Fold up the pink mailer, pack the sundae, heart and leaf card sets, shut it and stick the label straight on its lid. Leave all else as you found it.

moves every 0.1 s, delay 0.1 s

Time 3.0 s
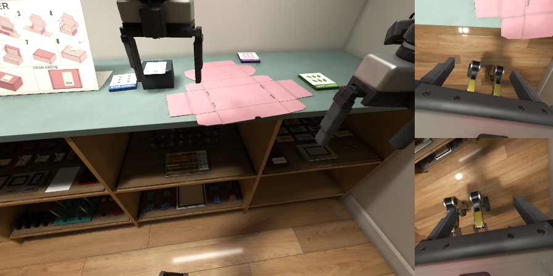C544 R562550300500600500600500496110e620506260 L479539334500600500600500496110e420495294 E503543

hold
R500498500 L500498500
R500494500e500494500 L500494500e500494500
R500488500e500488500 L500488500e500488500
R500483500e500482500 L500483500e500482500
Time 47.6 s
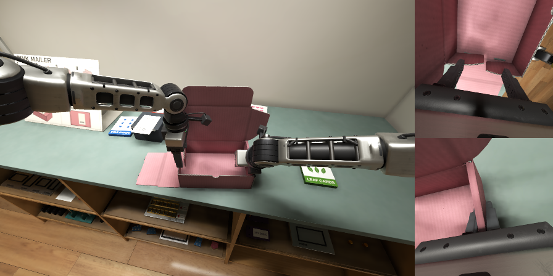C543 R534623347499585552600501500010e596549293 L477609342501600501496501400075e420530306 E503543

hold
R501508502 L498512497
R501499502502500499504 L499508499
R501497502 L499504500
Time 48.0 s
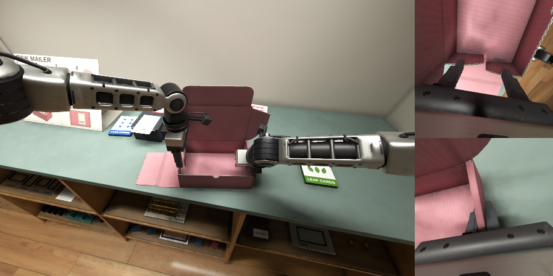C544 R534622346499586551600501500011e596548292 L477609342500600501496501400075e420529305 E503543

R500497502 L500502500499500500507
L500502500
hold
hold
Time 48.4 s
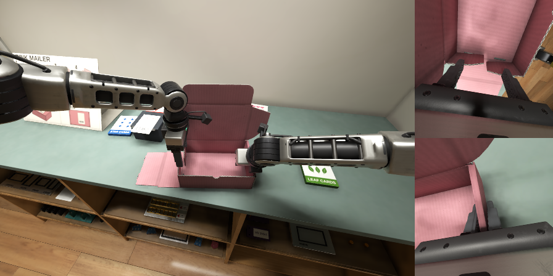C544 R534621346500585553600500500015e596548291 L477608342500600500496500400076e420529304 E503543

hold
hold
L499504499
hold
R501501501500500500495
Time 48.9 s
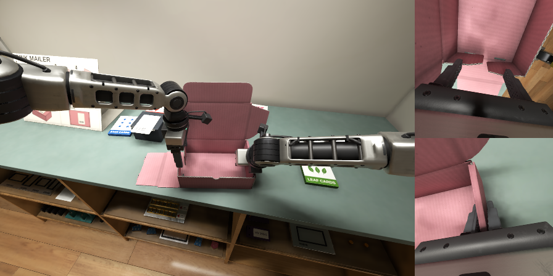C544 R534621346499585553600500500015e596548291 L477608342500600500496500400082e420529305 E503543

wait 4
R500502501
R500503501
R500507500
R500513500
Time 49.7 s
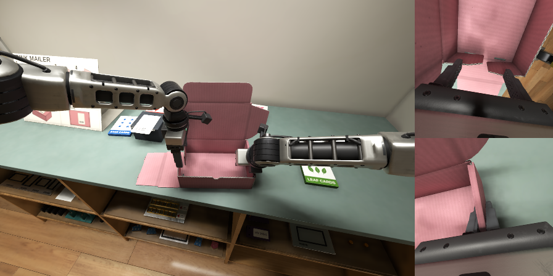C544 R534621347500585553600500500010e596548292 L477608342501600500496500400082e420529305 E503543

R500517500
R500520500
R500519500
hold
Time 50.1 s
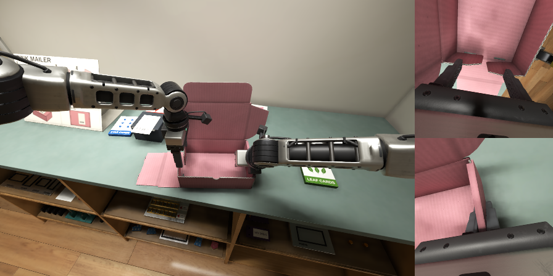C543 R534623347500585553600500500010e596549292 L477608342501600500496500400082e420530305 E503543

hold
hold
L498496496500498501500
L495488493500494501460
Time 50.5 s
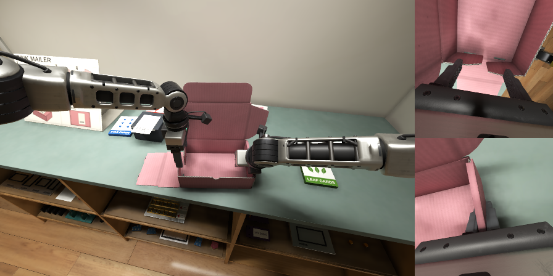C543 R534623347500585552600500500010e596549292 L477607341500600500497500400082e420529305 E503543

L485486494500482500460e482487492
L473491496499470500460e476489489
L466498498499462500460e472493486
L464502501500460500460e472497485
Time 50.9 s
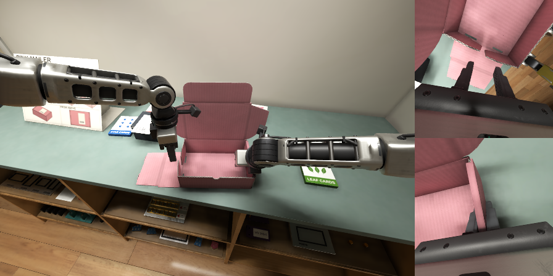C543 R534623347500585552600500500010e596549292 L469603338500600500528500404024e414525302 E503543

L463504502499459500500e474499485
L463504502499459500500e475499484
L463505501499459500500e477500484
L463505501500459500500e478499483
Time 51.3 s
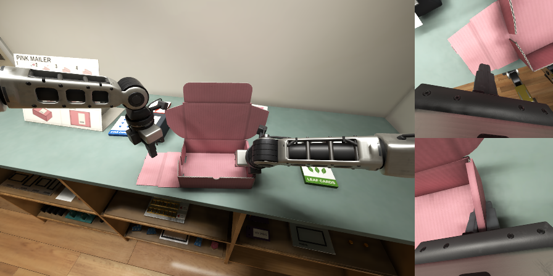C543 R534623347500585552600500500010e596549292 L451604338500600500583500444000e400525294 E503543

L463506502500459500500
L466511503499462500500
L475526506499472500500
L485539510500484501500
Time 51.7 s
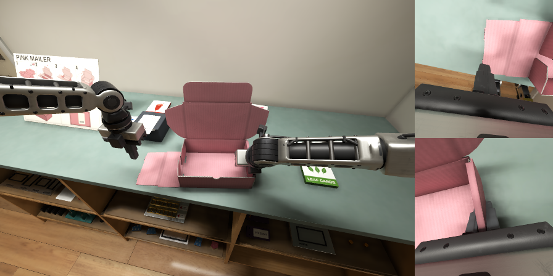C543 R534622347500585552600500500010e596549292 L438607338501600500600499491000e394525288 E503543

L494540509500493501500
L499534508
L500525505e508509507
L501516503
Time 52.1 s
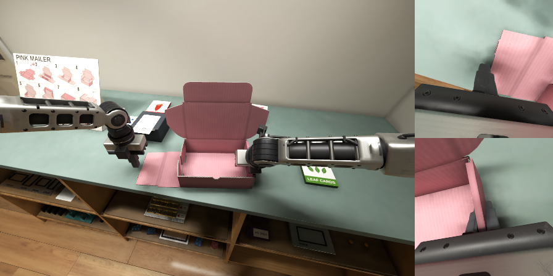C544 R534622347500586552600500500010e596549292 L435623341500600500600500501000e396533291 E503543

L504508502
L507504501
L509501501
L509501501
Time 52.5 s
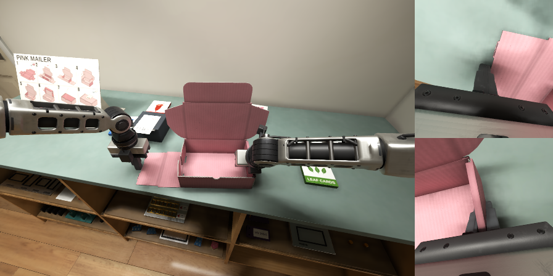C543 R534623347500586552600500500010e596549292 L437625341499600500600501500000e398534293 E503543

L506501501
L507500501
L506497501
L506493501
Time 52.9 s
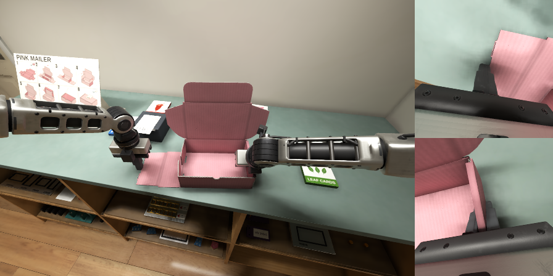C543 R535623347500586552600500500010e596549292 L437625341498600500600502501000e399534293 E503543

L507489501
L508487501
L509486501499500496500
L511485501499500493500
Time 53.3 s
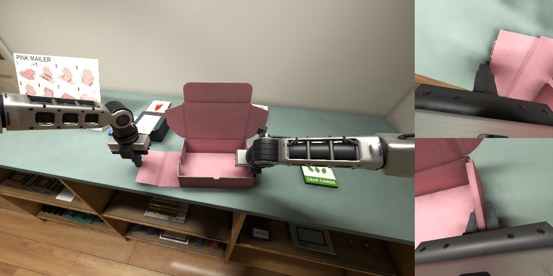C543 R534623347500586552600500500010e596549292 L438620341500600500600500501000e398532292 E503543

L515486501499500489500
L517489501500500485500
L520496501500500481500
L523502501499501480500
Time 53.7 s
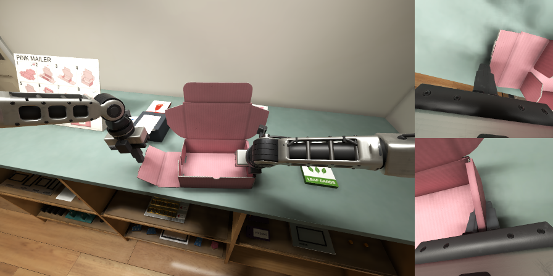C543 R535623347500586552600500500010e596549292 L442614341515599500599485501000e395532289 E503543

L526508501499501479500e496513496
Re497506500 L522509502499500481500
L516501501500499484500
R501517501502500500500 L513494501500500489500
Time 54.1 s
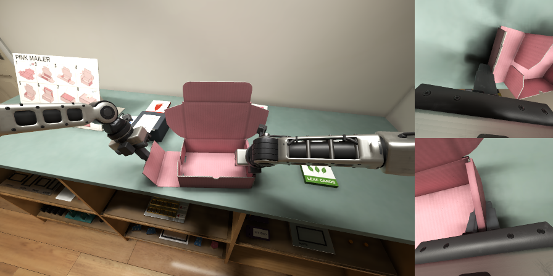C543 R534623347500586551600500500010e596548293 L451616341543590500590457501000e391537286 E503543

L516488501500500493500
L519484501500500495510
L517486501500500497508
L516489501500500497523
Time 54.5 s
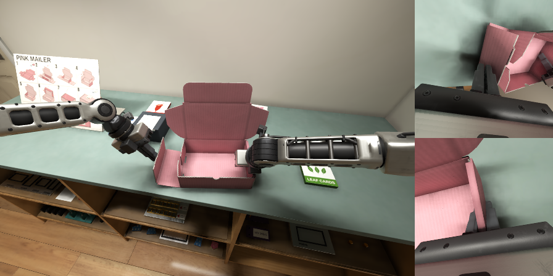C543 R534623347500586551600500500010e596548293 L456611341550587501587450501008e391537285 E503543

L515493501499500496500
L514497501499501495532
L514502501500501494500
L517505501500500492500
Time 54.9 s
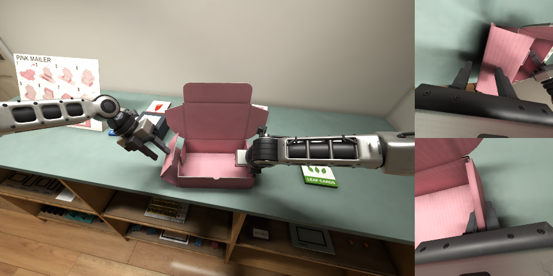C543 R534623347500586551600500500010e596548293 L462607341555583500583445500046e392537286 E503543

L522505501499500489500
L526504501499500487500
L526503501499500490500
L523502501500500495500
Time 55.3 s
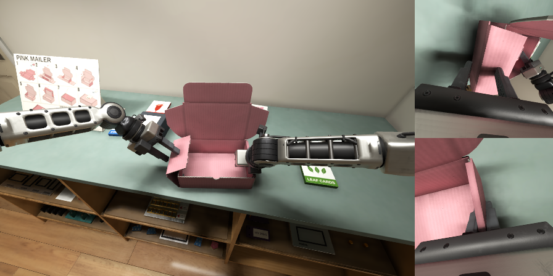C543 R534623347500586551600500500010e596548293 L473608341569572501572431500046e394544287 E503543

L520501501500500499500
L517501501500500504500
L512504501499500511500
L507508501499500516500e517480517
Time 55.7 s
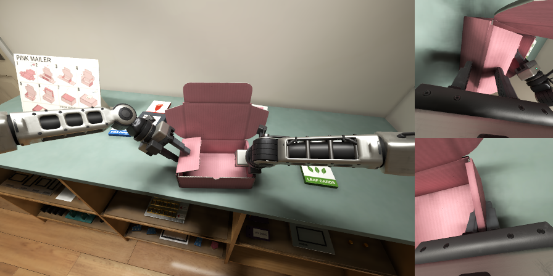C543 R534623347500586551600500500010e596548293 L479608341567574501574433500046e397544290 E503543

L504510502500501518500e522477519
L503511502500501519500e525479519
L502512502500500520500e526482517
L502513502500500520497
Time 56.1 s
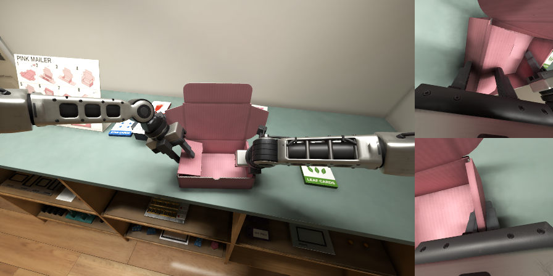C543 R534623347500586551600500500010e596548293 L481612341542591500591458500046e407533299 E503544

L501513503502499519500
L501515504505499518495
L500517505509499518500
L500518506512499518494
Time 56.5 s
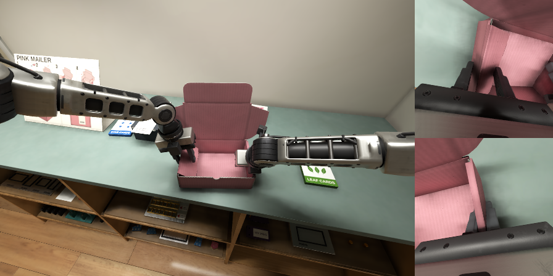C543 R534623347500586551600500500010e596548293 L481617342515599507599485500041e419528305 E503543

L498515507515498514500e516501505
L498512508518498508496e505508502
L496508509519499503500e495508499
L496505510519500500487e491513498
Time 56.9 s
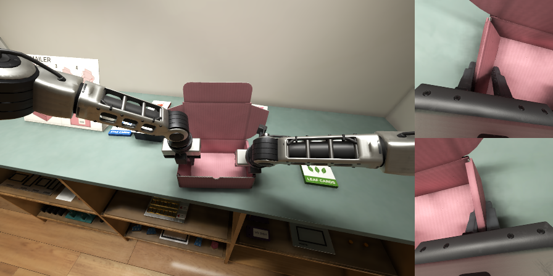C543 R534623347500586551600500500010e596548293 L480620344500596528600500500033e424528306 E503544

L494503511518500500500
L496501511517500499490
L495501509512499500490
L497502507505499500492
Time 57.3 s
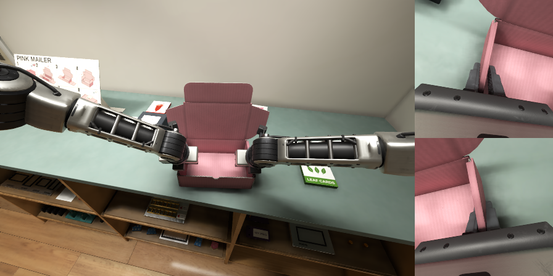C543 R534623347500586551600500499010e595548293 L478620346501585552600499500015e420533305 E503543

L497502506
L498504505
L498509505
L498515505
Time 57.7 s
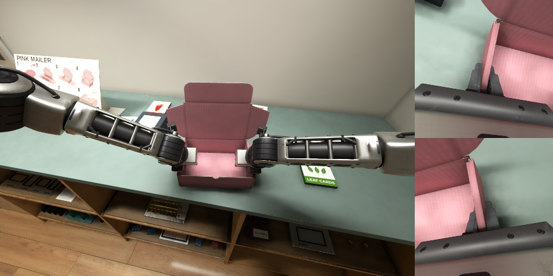C543 R535623347500586551600500499010e595548293 L477620346501585553600499500011e419533305 E503544

L499520505
L499522503
L499521503
hold
